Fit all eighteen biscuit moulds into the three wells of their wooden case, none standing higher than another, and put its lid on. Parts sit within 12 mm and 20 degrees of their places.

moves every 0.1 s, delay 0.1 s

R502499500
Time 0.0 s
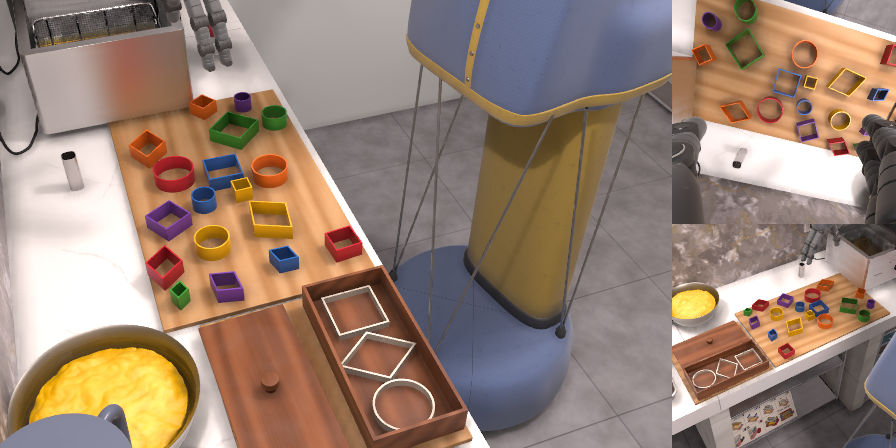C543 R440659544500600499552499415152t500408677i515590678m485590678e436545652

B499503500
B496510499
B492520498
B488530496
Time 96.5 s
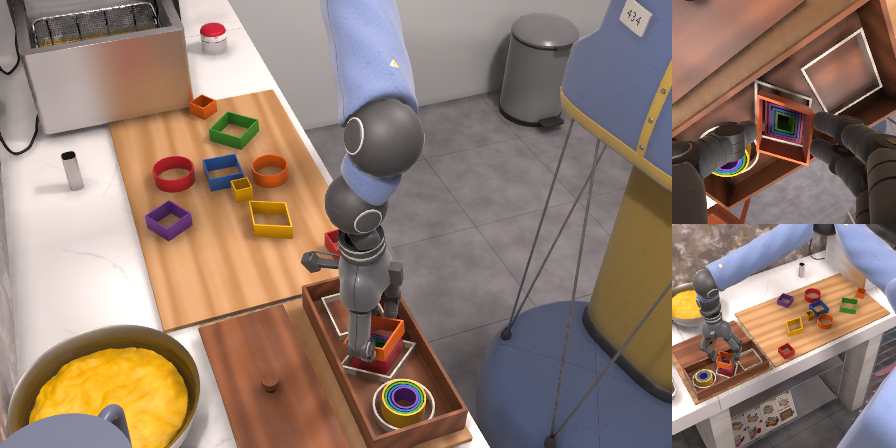C543 R512717431512599508529489595054t500462676i515538678m485538678e500589527

hold
hold
R502499500500499501500
R503500501499499501500
R505502501
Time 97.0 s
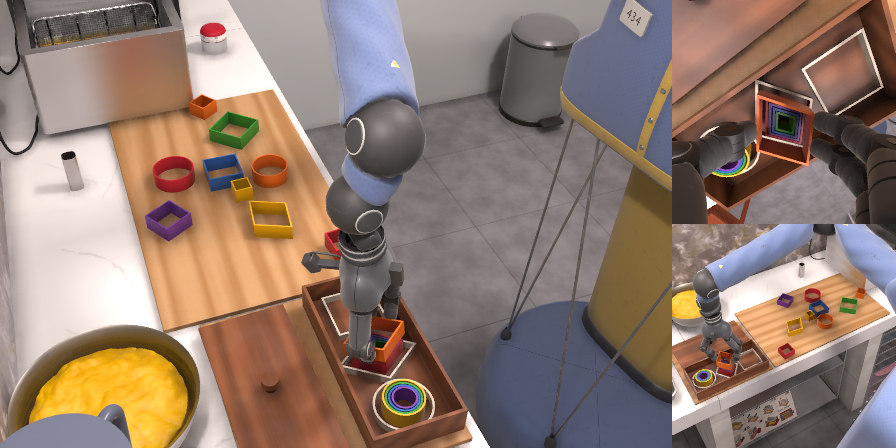C543 R512717431511599507528490596054t500462676i515538678m485538678e500589527

R506504502500500501500
R507505501499500503500
R507505501498500505500
R505506501498500507500
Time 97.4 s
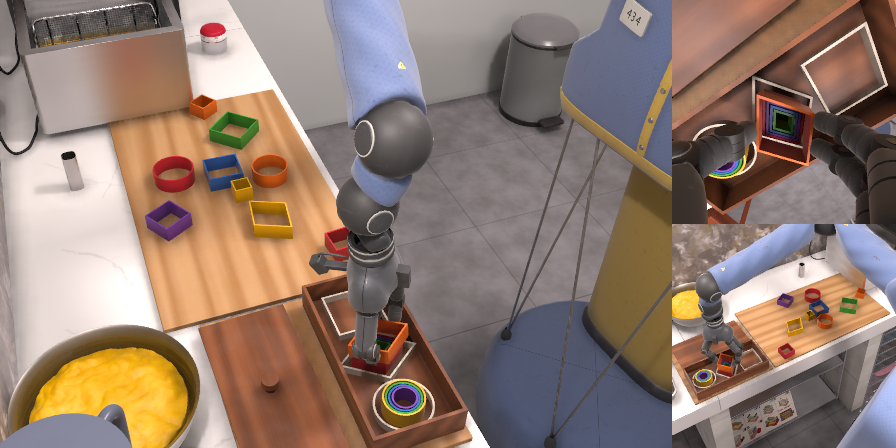C543 R514719432508599506528492596054t500462676i515538678m485538678e499589527

R502508500497501507500
R501511499498501506500
R501511500
R502509499
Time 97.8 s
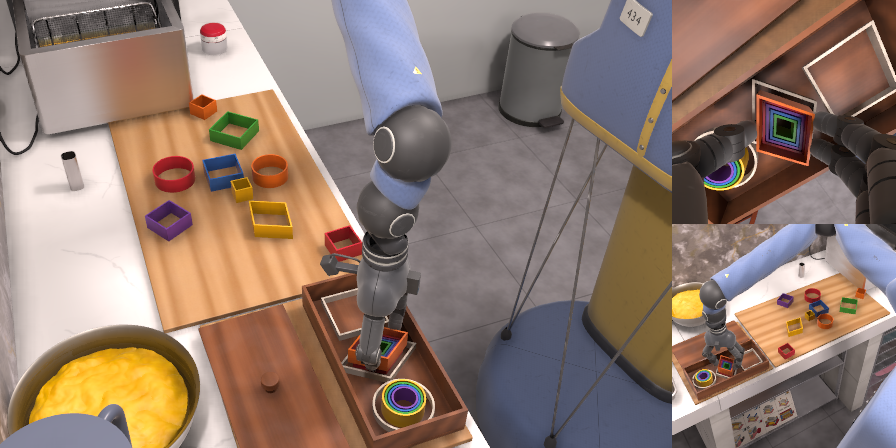C543 R515724432499600503530497595054t500462676i515538678m485538678e499590526

R501506499499500501500
hold
hold
R501499500
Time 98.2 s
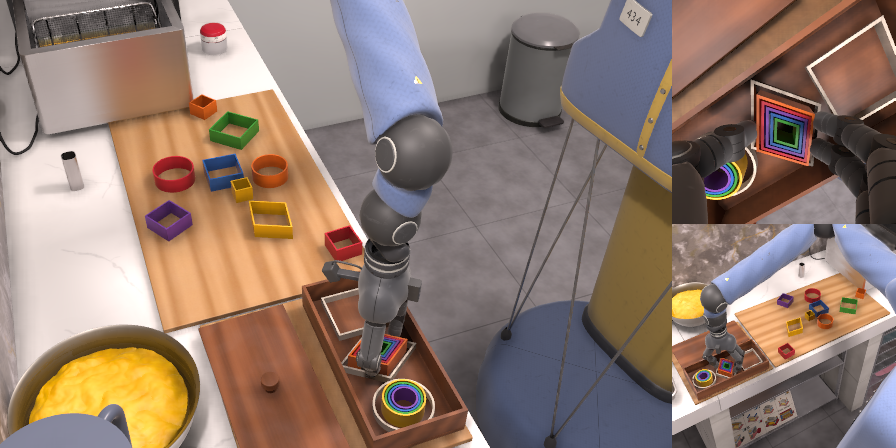C543 R514726432499600502530498595054t500462676i515538678m485538678e499592526

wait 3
Rt500502500i500498500m500498500
Rt500501500i500499500m500500501
Rt500498500i500502500m500502500
Rt500497500i500503500m500503500
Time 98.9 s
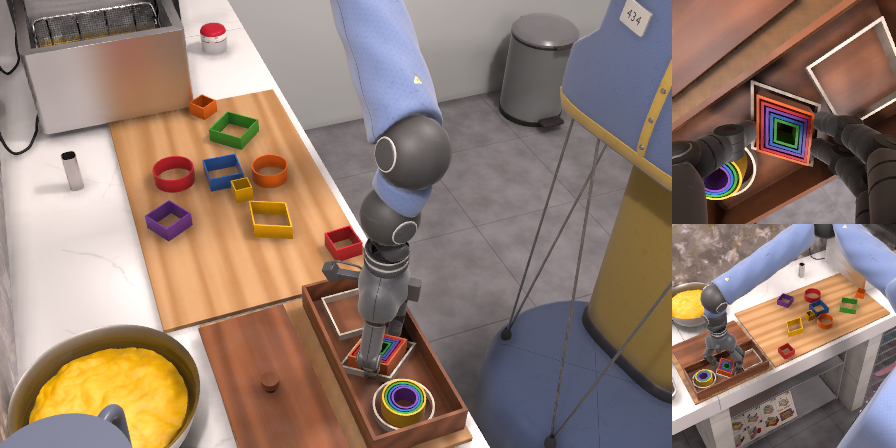C543 R514726432499600502530498595055t500461676i515539678m485539678e499592526

hold
Rt500498500i500501500m500501500
Rt500498500
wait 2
R501493500t500496500i500504500m500504500
R501487501t500489500i500511500m500510500
